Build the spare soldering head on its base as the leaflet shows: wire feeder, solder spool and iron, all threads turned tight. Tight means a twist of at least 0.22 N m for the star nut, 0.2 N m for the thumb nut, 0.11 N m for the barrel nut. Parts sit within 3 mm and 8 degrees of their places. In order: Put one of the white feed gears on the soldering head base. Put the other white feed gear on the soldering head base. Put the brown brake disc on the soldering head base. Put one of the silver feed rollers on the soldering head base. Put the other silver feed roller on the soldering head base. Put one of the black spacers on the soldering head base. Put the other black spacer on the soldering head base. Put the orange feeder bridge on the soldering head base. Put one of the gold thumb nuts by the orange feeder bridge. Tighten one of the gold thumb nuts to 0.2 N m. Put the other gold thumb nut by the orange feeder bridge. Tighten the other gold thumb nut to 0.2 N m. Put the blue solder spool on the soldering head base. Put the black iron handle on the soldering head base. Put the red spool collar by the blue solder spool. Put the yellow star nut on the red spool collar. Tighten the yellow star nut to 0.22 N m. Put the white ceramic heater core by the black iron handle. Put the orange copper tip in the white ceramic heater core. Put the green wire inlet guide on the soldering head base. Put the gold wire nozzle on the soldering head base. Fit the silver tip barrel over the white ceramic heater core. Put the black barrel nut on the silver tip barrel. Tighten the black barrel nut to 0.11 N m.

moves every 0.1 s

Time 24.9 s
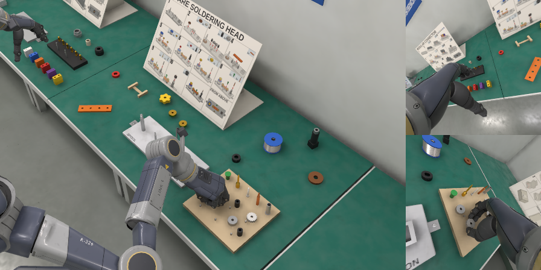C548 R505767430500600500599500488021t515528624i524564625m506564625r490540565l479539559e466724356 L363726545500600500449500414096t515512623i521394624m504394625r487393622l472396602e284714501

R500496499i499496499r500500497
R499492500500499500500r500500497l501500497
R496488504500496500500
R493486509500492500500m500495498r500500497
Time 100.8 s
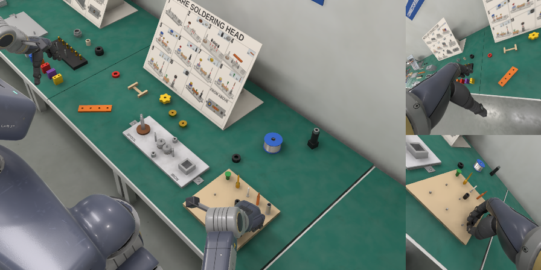C548 R524765405500600500553500585010t515532625i524554626m507559626r490540566l478539560e507719304 L382726519500600500470500405096t515512623i521394624m504394625r487393622l472396602e316714459

Rt501511497i499498498m499494498r500501498l501500498
Rm500495498r500500497
Rt501511497i499498499l501501497
Rt501510497i499496499m500495498r500500497
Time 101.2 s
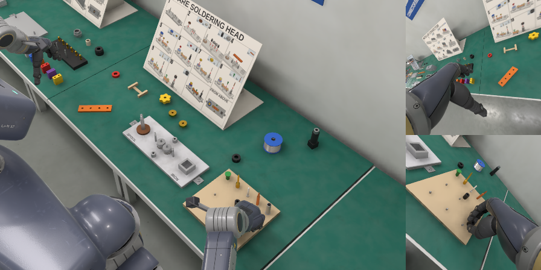C548 R524765405500600500553500585007t515535624i524556625m507558626r490540563l479540557e507719304 L382726519500600500470500405096t515512623i521394624m504394625r487393622l472396602e316714459

Rm499494497r500500497l501500498
Rt501510497i499495498l500500498
R499498499m500493497r500500497l500500498
R499493500l500500498
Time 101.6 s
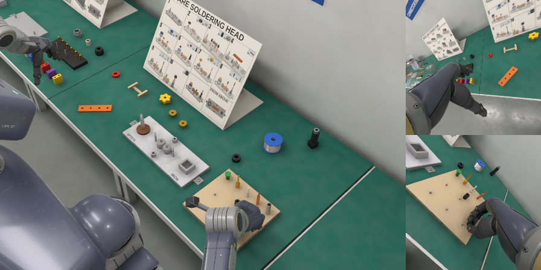C548 R524764405500600500553500585006t516535624i523555625m506557625r490540560l479540555e507719304 L382726519500600500470500405096t515512623i521394624m504394625r487393622l472396602e316714459

R499486501t501511497r500501497l500501498
R495482505l500501498
R491480511m499493497r500501498l500501498e516492511
R484481520t500512496l500501498e524492524
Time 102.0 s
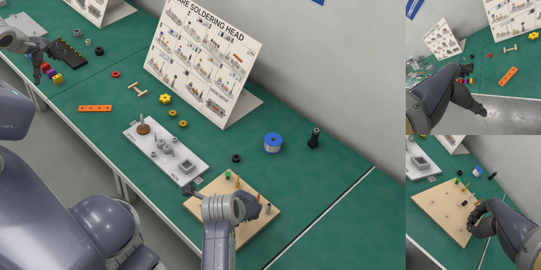C548 R521757409500600500553500585006t516535624i523555625m506557625r490541557l478541552e511716307 L382726519500600500470500405096t515512623i521394624m504394625r487393622l472396602e315714459

R478485530i499495498r499501499e531495537
R471490539
R466494545r499501499
R463496549t501513495i499494498m500492496r500501499e527501574
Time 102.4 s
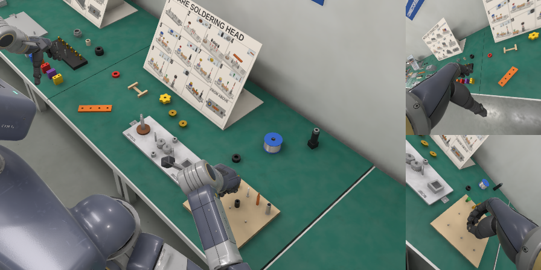C548 R507753428500600500553500585006t516535624i524555625m506557625r490542556l478542551e525716330 L382726519500600500470500405096t515512623i521394624m504394625r487393622l472396602e316714459

R462497550e518499579
R461498551e508499580
R461498551501499500500e498498577
R461497551e490497573
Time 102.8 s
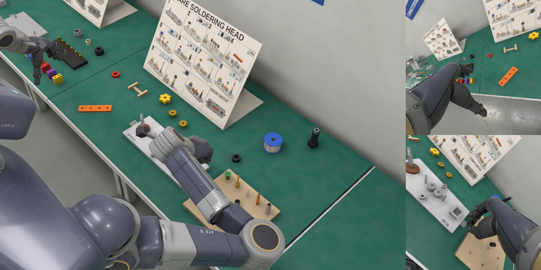C548 R490752451500600500553500585006t516535624i524555625m507557625r490542556l478542551e528715365 L382726519500600500470500405096t515512623i521394624m504394625r487393622l472396602e315714459

R461498550e482496570
R461498550e476494565
R462498550e471493559
R464499547e469493551
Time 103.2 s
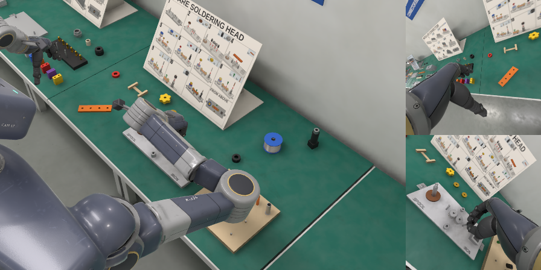C548 R473751473500600499553500585006t516535624i524555625m507557625r490542556l478542551e518712395 L382726519500600500470500404096t515512623i521394624m504394625r487393622l472396602e315714459

R467501543e468495543
R474504534e473498531
R483506523
R492505510
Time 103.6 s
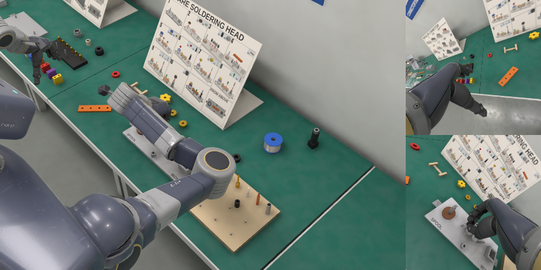C548 R462753487500600500553500585006t516535624i524555625m507557625r490542556l478542551e506711409 L382726520500600500470500404096t515512623i521394624m504394625r487393622l472396602e315714459

R498501502
hold
hold
hold
hold
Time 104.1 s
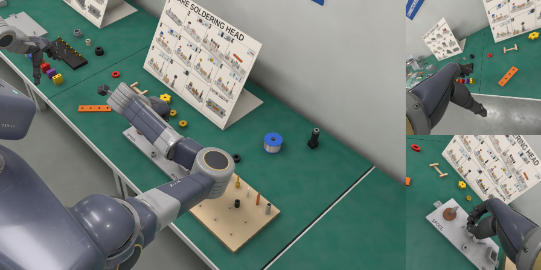C548 R462754487500600500553500585006t516535624i524555625m507557625r490542556l478542551e505711410 L382726519500600500470500405096t515512623i521394624m504394625r487393622l472396602e315714459

R501500498
hold
hold
hold
R501500498
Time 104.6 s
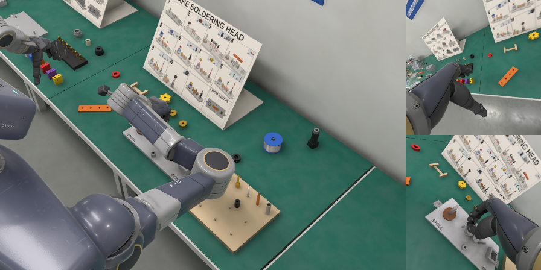C548 R462754487500600500553500585006t516535624i524555625m507557625r490542556l478542551e505711410 L382726519500600500470500405096t515512623i521394624m504394625r487393622l472396602e315714459

R501501498499500499500
R501502498
R500503498
R500505498
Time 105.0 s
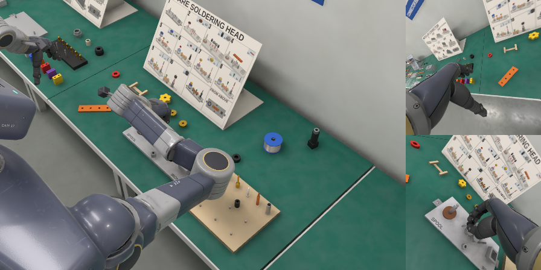C548 R462755487501600499553500585006t516535624i524555625m507557625r490542556l478542551e505711410 L382726519500600500470500405096t515512623i521394624m504394625r487393622l472396602e315714459

R500505499
R501504499t500513496i499495498r500501500
R500505498
R500505498
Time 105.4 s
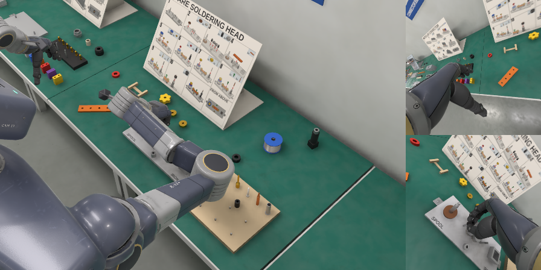C548 R463758487501600499553500585006t516535624i524555625m507557625r490543556l478542551e505713409 L382726519500600500470500405096t515512623i521394624m504394625r487393622l472396602e315714459

R500505499
R500504499
R500504499
R500504498
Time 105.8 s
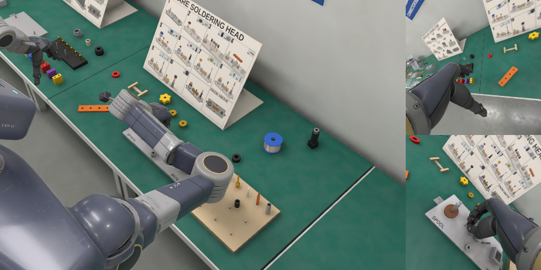C548 R463759487501600499553500585006t516535624i524555625m507557625r490543556l478542551e505714409 L382726519500600500470500405096t515512623i521394624m504394625r487393622l472396602e315714459

R500499499
hold
hold
hold
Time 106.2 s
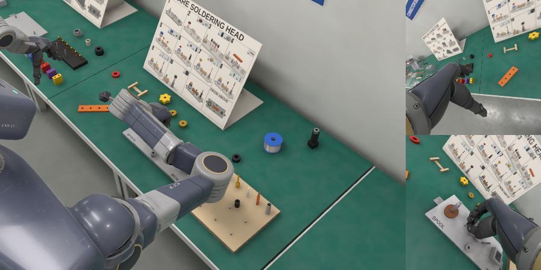C548 R462759487501600499553500585006t516535624i524555625m507557625r490543556l478542551e505714409 L382726519500600500470500405096t515512623i521394624m504394625r487393622l472396602e315714459

hold
hold
R500500498
R500501498
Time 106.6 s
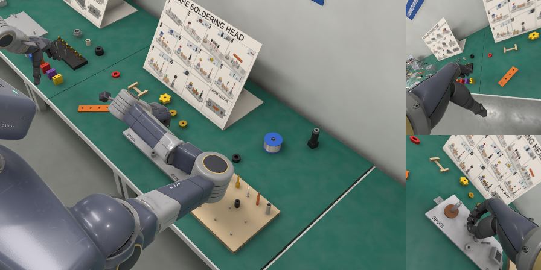C548 R462759487501600499553500585006t516535624i524555625m507557625r490543556l478542551e505714409 L382726519500600500470500405096t515512623i521394624m504394625r487393622l472396602e315714459

R500503498
R500505498
R501507498
R500499499
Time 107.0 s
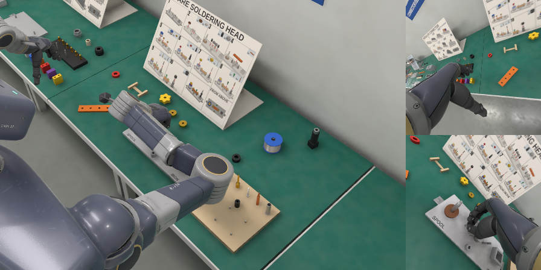C548 R462760487501600500553500585006t516535624i524554625m507557625r490543556l478542551e505715409 L382726519500600500470500405096t515512623i521394624m504394625r487393622l472396602e315714459

hold
hold
hold
hold
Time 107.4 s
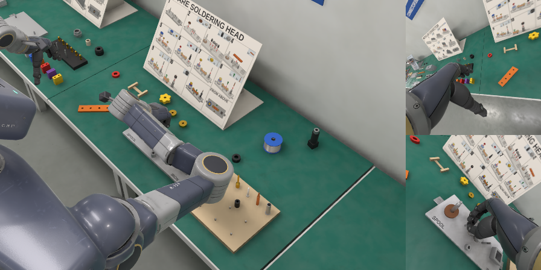C548 R462760487501600499553500585006t516535624i524555625m507557625r490543556l478542551e504714409 L382726519500600500470500405096t515512623i521394624m504394625r487393622l472396602e315714459

hold
R501500498
R501502498
R500503498
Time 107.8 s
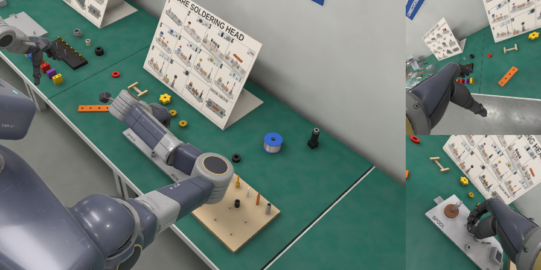C548 R462760487501600500553500585006t516535624i524555625m507557625r490543556l478542551e505715409 L382726519500600500470500405096t515512623i521394624m504394625r487393622l472396602e315714459

R500503498
hold
R501504498
R500503499
R501501498
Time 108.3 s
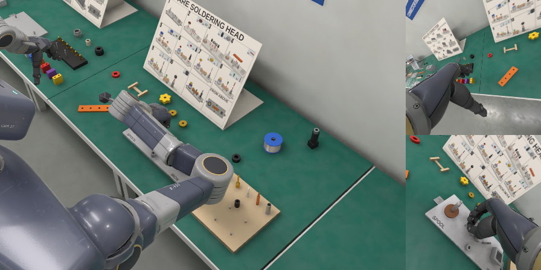C548 R462760487501600500553500585006t516535624i524554625m507557625r490543556l478542551e505715409 L382726519500600500470500405096t515512623i521394624m504394625r487393622l472396602e315714459

hold
R500501498
R499500497
R500501497
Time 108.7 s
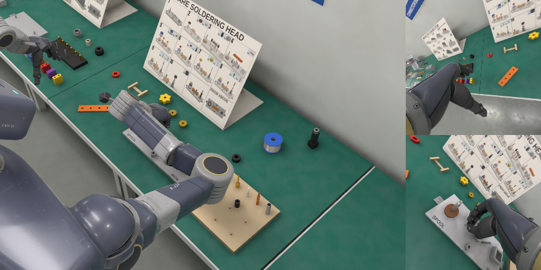C548 R462760487501600500553500585006t516536624i524555625m507558625r490543556l478542551e505715409 L382726520500600500470500405096t515512623i521394624m504394625r487393622l472396602e315714459

R499500499
hold
R499501499
R499502499m499491496
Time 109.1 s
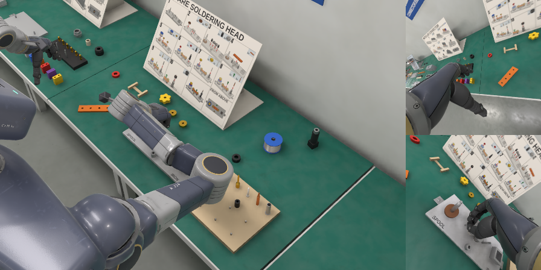C548 R462760487501600499553500585006t516536624i524555625m507558625r490543556l478542551e504715409 L382726519500600500470500405096t515512623i521394624m504394625r487393622l472396602e315714459

R499503499
R498503499
R499502499
R500501499
R500501500
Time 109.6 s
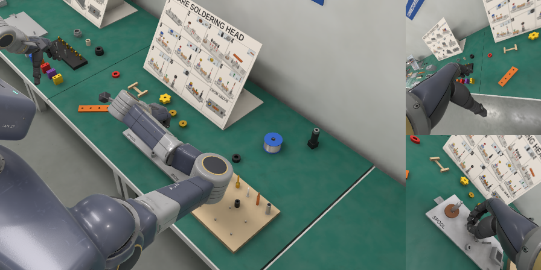C548 R462760487501600499553500585005t515536624i524554625m506557625r490543556l478542551e504715409 L382726519500600500470500405096t515512623i521394624m504394625r487393622l472396602e315714459

hold
R501499499
R502500499
R502500499
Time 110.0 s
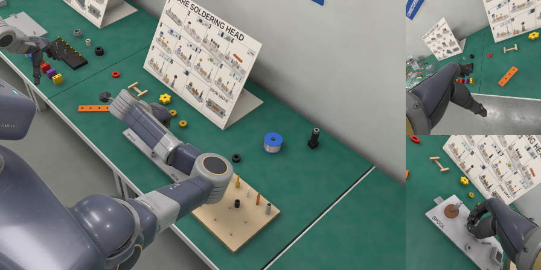C548 R463760487501600499553500585005t515535624i524554625m506557625r490543556l478542551e504715409 L382726519500600500470500405096t515512623i521394624m504394625r487393622l472396602e315714459

R502498498
R501498498
R500501499
R500503499
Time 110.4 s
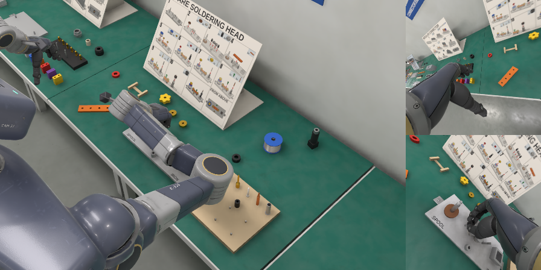C548 R463760487501600499553500585005t516535624i524554625m506557625r490543556l478542551e504715409 L382726519500600500470500404096t515512623i521394624m504394625r487393622l472396602e315714459

R500503499
R501503499
R501503499
R501503499
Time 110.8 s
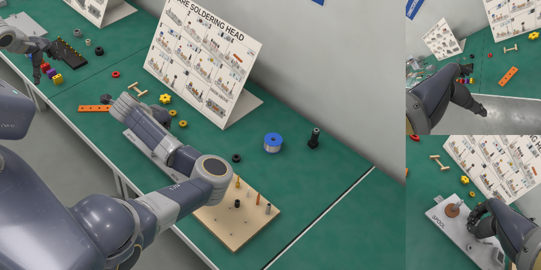C548 R463762487501600499553500585005t516535624i524554625m506557625r490543556l478542551e504716409 L382726519500600500470500405096t515512623i521394624m504394625r487393622l472396602e315714459

R501504499
R501504499
R500503498
R500503498
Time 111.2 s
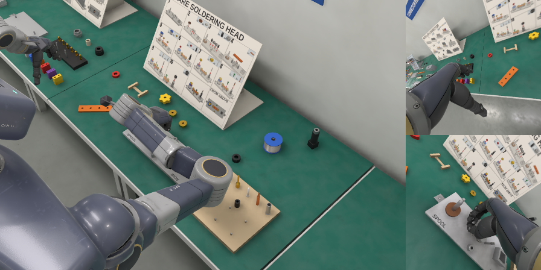C548 R463764487501600499553500585005t516535624i524554625m506557625r490543556l478542551e504717408 L382726519500600500470500405096t515512623i521394624m504394625r487393622l472396602e315714459

R501503499
R501503499
R500503499
R500503499
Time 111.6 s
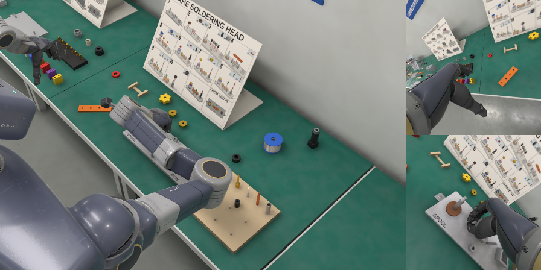C548 R463765487501600499553500585005t516535624i524554625m506557625r490543556l478542551e504718408 L382726519500600500470500405096t515512623i521394624m504394625r487393622l472396602e315714459

R501503499
R501503499
R500503498
R500503498
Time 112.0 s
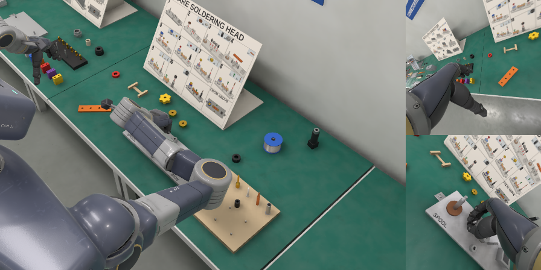C548 R463766487501600500553500585005t516535624i524554625m506557625r490543556l478542551e504719408 L382726519500600500470500405096t515512623i521394624m504394625r487393622l472396602e315714459

R500504499499500501500
hold
R500504498
R500504498500500500500
hold
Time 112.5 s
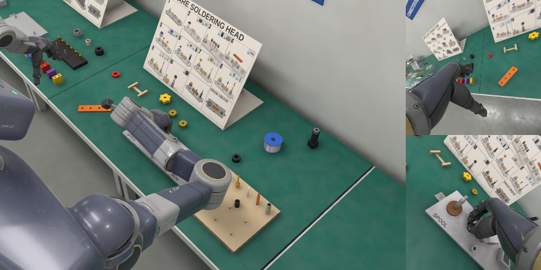C548 R463767487501600499553500585005t516535624i524554624m506556624r490543556l478542551e504719408 L382726519500600500470500405096t515512623i521394624m504394625r487393622l472396602e315714459

hold
hold
R500500499500500500500
hold
hold
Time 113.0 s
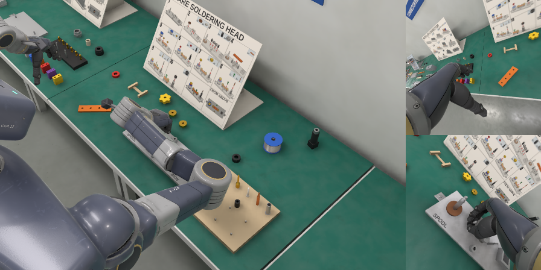C548 R463766487501600499553500585005t516535624i524554624m506556625r490543556l478542551e504719408 L382726519500600500470500405096t515512623i521394624m504394625r487393622l472396602e315714459

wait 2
Rt500511496i499497499m500494497
Rt500504499i499499500m500498499
Rt500499500i500501500m500501500
Rt500498500i500502500m500502500
Rt500497500i501503500m500503500
Rt500496500i500504500m500504500
Rt500495500i500508500m500507500r500500503l500500502
